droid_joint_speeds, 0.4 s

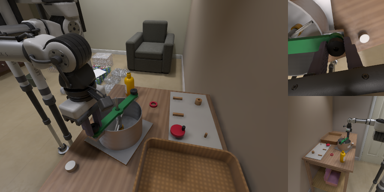R joints 88 93 -88 109 93 -91 -167, 637 -261 150, -1 0 -100, 13 -99 0, 28. Torso joints 618. Base. Camera 901 -421 463, -40 70 -59, 87 50 0

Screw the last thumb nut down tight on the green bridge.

[-0.01, 0.00, -0.02, -0.01, 0.00, 0.01, 0.99, 1.00, 0.007, 0.000, 0.000, 0.000]
